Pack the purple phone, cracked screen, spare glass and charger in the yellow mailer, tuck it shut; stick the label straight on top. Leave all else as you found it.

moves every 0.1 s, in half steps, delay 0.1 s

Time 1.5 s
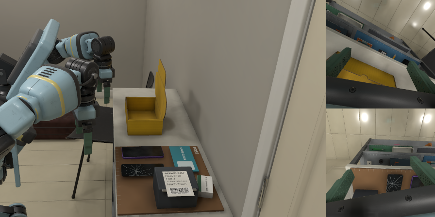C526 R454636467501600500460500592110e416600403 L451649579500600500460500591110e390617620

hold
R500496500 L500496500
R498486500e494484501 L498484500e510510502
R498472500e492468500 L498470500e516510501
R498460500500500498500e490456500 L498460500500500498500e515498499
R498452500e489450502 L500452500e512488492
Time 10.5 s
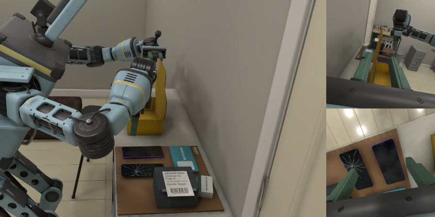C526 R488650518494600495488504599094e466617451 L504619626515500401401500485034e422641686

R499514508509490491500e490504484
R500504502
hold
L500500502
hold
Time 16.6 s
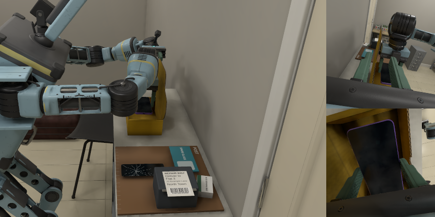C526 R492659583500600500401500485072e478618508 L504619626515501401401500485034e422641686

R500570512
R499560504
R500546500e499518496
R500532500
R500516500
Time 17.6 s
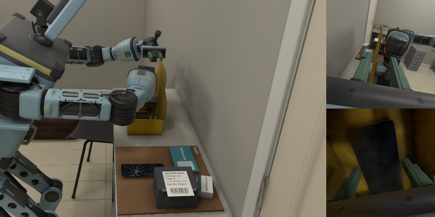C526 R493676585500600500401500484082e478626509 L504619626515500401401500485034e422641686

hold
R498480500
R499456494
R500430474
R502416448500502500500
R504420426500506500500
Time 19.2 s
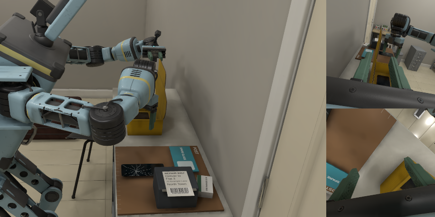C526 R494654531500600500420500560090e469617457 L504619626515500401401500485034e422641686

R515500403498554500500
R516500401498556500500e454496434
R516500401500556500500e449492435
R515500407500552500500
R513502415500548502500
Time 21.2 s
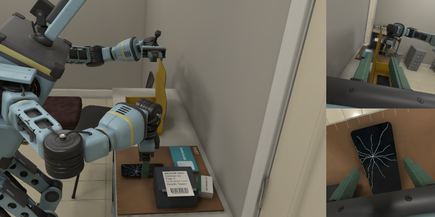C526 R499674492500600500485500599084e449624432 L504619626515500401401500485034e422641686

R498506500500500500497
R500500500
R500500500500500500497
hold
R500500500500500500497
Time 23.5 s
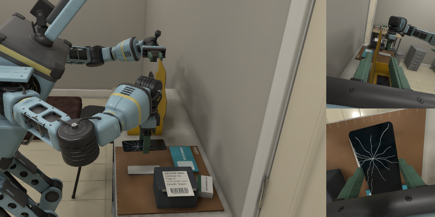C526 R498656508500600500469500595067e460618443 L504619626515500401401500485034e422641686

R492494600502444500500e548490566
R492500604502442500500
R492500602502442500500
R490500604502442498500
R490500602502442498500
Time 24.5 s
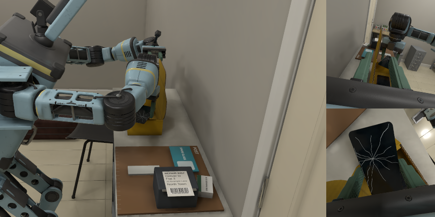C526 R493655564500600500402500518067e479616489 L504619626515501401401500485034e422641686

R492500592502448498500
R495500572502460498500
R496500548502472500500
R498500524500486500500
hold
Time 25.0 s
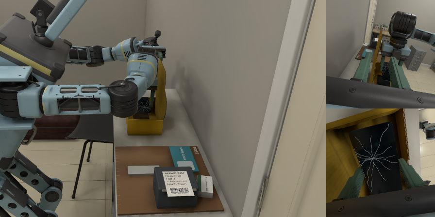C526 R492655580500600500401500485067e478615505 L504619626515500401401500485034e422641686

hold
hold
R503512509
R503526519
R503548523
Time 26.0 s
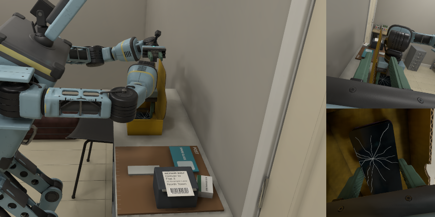C526 R493673585500600500401500485067e478624509 L504618626515501401401500485034e422641686

R500518500
R500508500500500500510
hold
hold
hold
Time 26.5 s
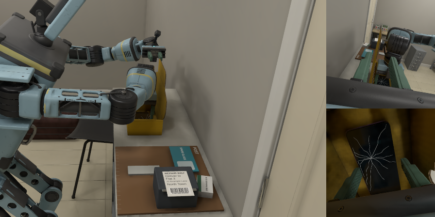C526 R493674585501600500401501485077e478625509 L503619626515500401401500485034e422641686

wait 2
R502488498
R501464494
R502434474
R502420450
R506422422e506460424
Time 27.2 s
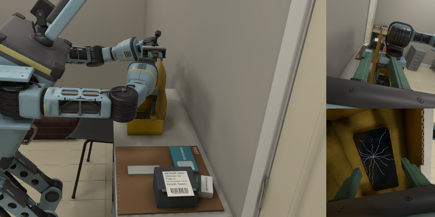C526 R493665581500600500401500485077e478621507 L504619626515500401401500485034e422641686

R509436402e502466407
R515464389500500500500e496484396
R519486379e489500391
R526500374e481506390
R535504378
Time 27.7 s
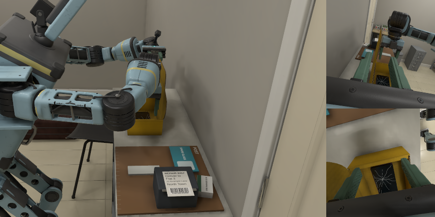C526 R497654549500600500401500485077e477616476 L504619626515500401401500485034e422641686

R554504387
R573504396
R589504411
R599504423498500498525
R604502433e503488507
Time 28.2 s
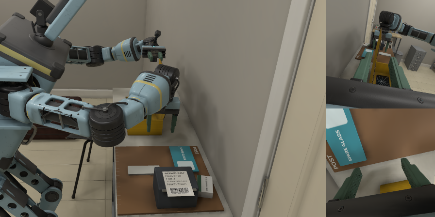C526 R515654525499600501401500485078e472617463 L504619626515501401401500485034e422641686

R598502443
R576500457
R551500472
R526500488
hold
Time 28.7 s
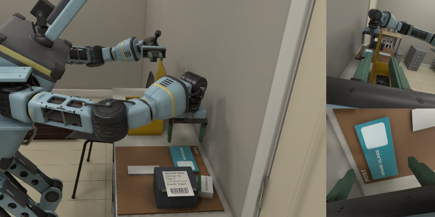C526 R535654512500600500401500485102e474615467 L504619626515501401401500485034e422641686

hold
hold
R500516500
R498534498
R496554497500498500500
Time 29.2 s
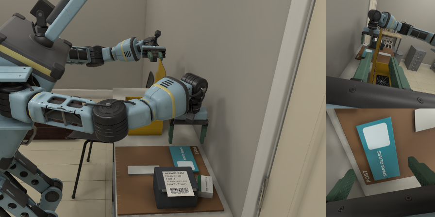C526 R535658513500600500401500485102e474617466 L504619626515500401401500485034e422641686

R496562497
R496560497
R498548498500500500497
R498538500500500500496e498512498
R500532500500500500497e500506500
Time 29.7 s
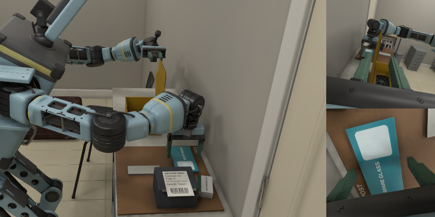C526 R534672512500600500401500484098e473624465 L504619626515501401401500485034e422641686

R500518500
R500508500500500500497
hold
R500498502500500500497
hold
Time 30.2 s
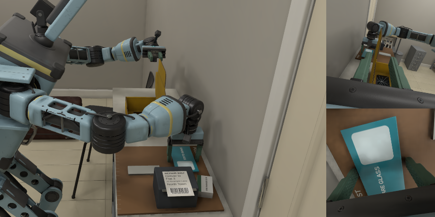C526 R534674512500600500401500484090e473624465 L504619626515500401401500485034e422641686

R500500500500500500497
hold
R500500500500500500497
hold
R500500500500500500497
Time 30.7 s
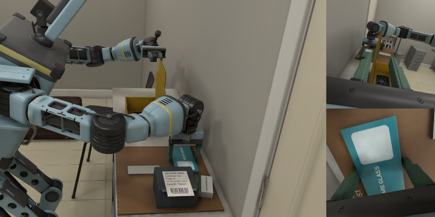C526 R534674512500600500401500484084e473624465 L504619626515500401401500485034e422641686

hold
R500500500500500500497
hold
hold
hold
R495482507500500500497
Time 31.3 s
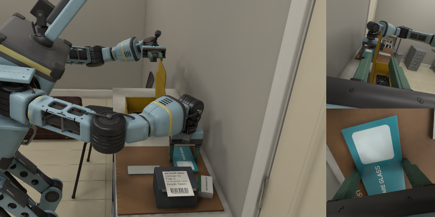C526 R534674512500600500401500484080e473624465 L504619626515500401401500485034e422641686

R492460515500500500496
R484434526500500500508
R470420534
R440428533
R410446530e487480468
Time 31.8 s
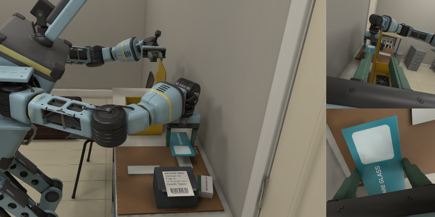C526 R526658519501600500401501484079e473618464 L504619626515500401401500485034e422641686

R392470530e482490461
R385490537e486498472
R399500563
R419502590501500504500
R446500613
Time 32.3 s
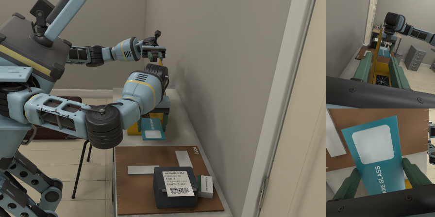C526 R500655533501600500401501484079e472617463 L503619626515501401401500485034e422641686

R467502622
R478502626e529490610
R484500625e521488613
R485498619e511490607
R487500611
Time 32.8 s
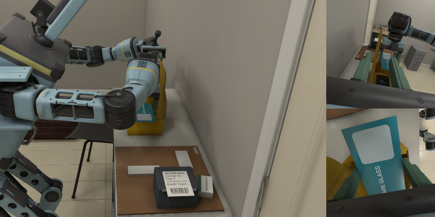C526 R494655566500600500401500484079e479615492 L504618626515500401401500485034e422641686

R491502584
R493500556
R496500526
R499500508
hold
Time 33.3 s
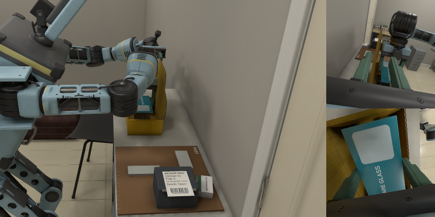C526 R492655580501600500401501484079e478615504 L504619626515500401401500485034e422641686

hold
R503512509
R505526519
R504546523
R505560521500502500500
R504564513
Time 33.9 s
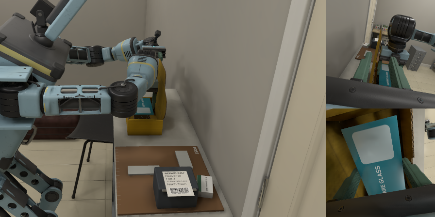C526 R493662583500600500401500484079e478620508 L504619626515500401401500485034e422641686

R501554504500500500500e499520504
R500542500
R500528498
R500516498
R500506500500500500510
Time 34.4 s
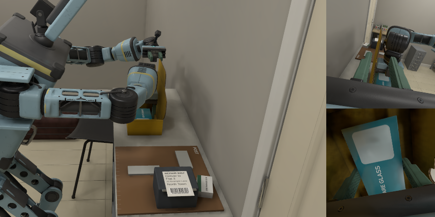C526 R493674584500600500401500485079e478624508 L504619626515500401401500485034e422641686

hold
hold
hold
hold
hold
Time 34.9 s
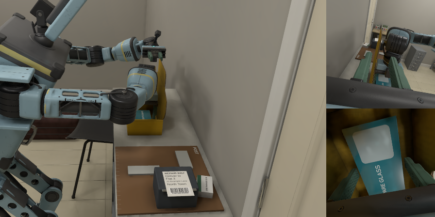C526 R493674584500600500401500485089e478624509 L504619626515500401401500485034e422641686

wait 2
R498478500
R497452493
R499430467
R503420440
R507426416500510500500
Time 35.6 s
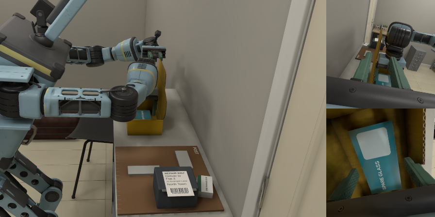C526 R493663580500600500401501485089e479618502 L504619626515500401401500485034e422641686

R511444405500522500500e500472409
R513468403500536500500e495484406
R515486403500550500500e490492409
R518496402500556500500
R520500400500556498500
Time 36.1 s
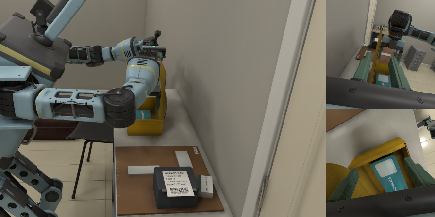C526 R496653555502600501401501516089e477614478 L504619626515500401401500485034e422641686

R528498401500556498500
R536500400502558498500
R551500397502556498500
R566500389500556498516e470498436
R578500391500554500500e474496449
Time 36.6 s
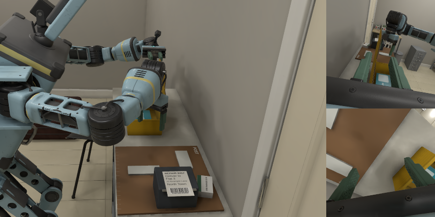C526 R506652527505600502423502564089e469616457 L504619626515500401401500485034e422641686

R586500394500554498500e479496464
R589502397500554498500e489498480
R591498397501554496500e495494491
R589506397500552498500e500500500
R589500397503552496500e507494509
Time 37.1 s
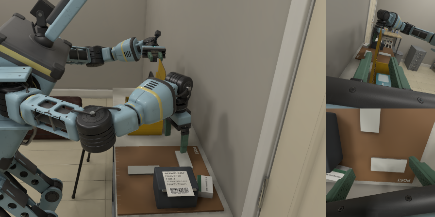C526 R529652498507600501464502593105e466615451 L504619626515501401401500485034e422641686

R587504400500552498500e514494525
R581500408500548498500e520488538
R564500431501536496500
R544500452499526496500
R524500477498512498500
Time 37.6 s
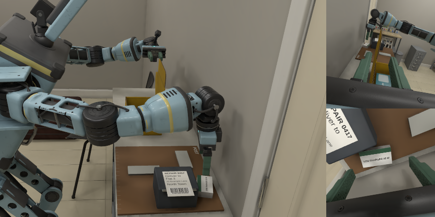C526 R549652475508600500505499600105e470613459 L504619626515501401401500485034e422641686

hold
hold
R500500502
R500504502500500500500
R498516502
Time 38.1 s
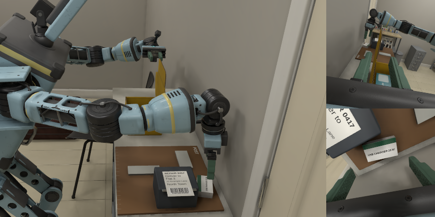C526 R551652473509600499508500600105e471613461 L504619626515500401401500485034e422641686

R495534503
R493556503
R491568505500498500500
R493564503
R496552501500500500497
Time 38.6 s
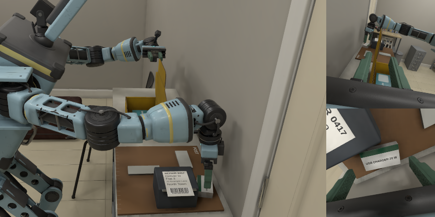C526 R549665474509600499508500600105e469620457 L504619626515500401401500485034e422641686

R498540502500500500496
R500532500500500500497
R500520500
hold
hold
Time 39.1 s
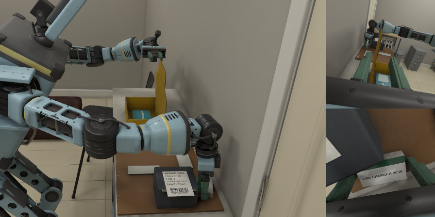C526 R549673474509600499508500600099e469623457 L504619626515501401401500485034e422641686

R500500500500500500497
hold
R500500500500500500497
hold
R498500500500500500497
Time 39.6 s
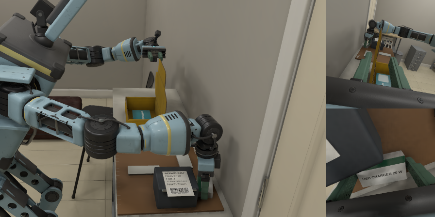C526 R549673474509600499508500600093e469623457 L504619626515500401401500485034e422641686

hold
R500500500500500500497
hold
R500500500500500500497
R500500500
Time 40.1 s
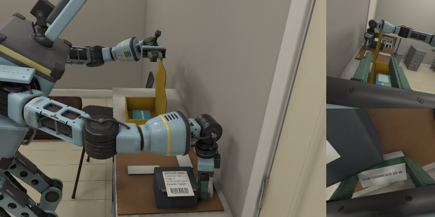C526 R549673474509600499508500600085e469623457 L504619626515500401401500485034e422641686

R500500500500500500497
hold
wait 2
R502478500
R504454501
R506422501e508458511
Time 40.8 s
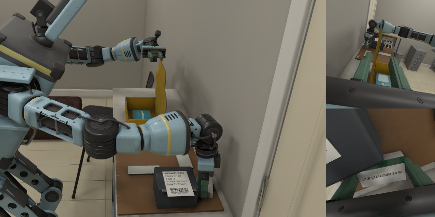C526 R549670474509600499508500600084e469622457 L504619626515501401401500485034e422641686

R503402505e506448513
R488398522500498500500e501450504
R469412542500496500500
R446446562500494500500
R427480576500492500500
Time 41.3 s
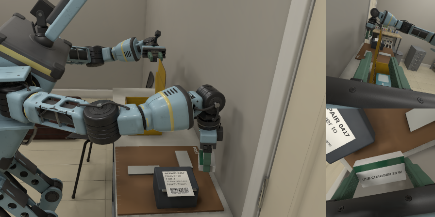C526 R545647481509600499506500600084e468611456 L504619626515500401401500485034e422641686

R418500586500490502500
R412502594502490502500e485506477
R409504599502490502500
R405506600502490502500
R411508601502490502500
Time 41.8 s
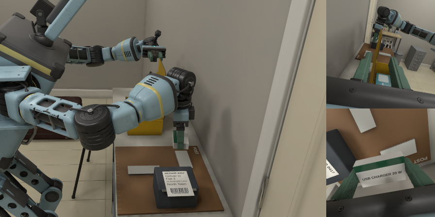C526 R523647505509600500497500600084e466614451 L504619626515500401401500485034e422641686

R417506604502490500500e518500529
R425508614500490502500e525496544
R433508619500492502500
R447506621502494502500
R458508625
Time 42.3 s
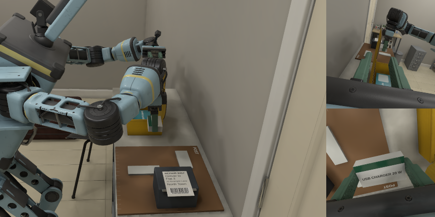C526 R503649534509600500489501599084e473613465 L504619626515500401401500485034e422641686

R466510628502498500500
R467510631500496500500e525492613
R470508627e516488616
R473506619502498500500e507492608
R479508598502498500500
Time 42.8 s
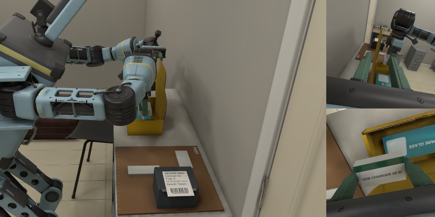C526 R494651568509600501486501599084e479612495 L504619626515500401401500485034e422641686

R485504567
R492502537
hold
R500500500500498500500
hold
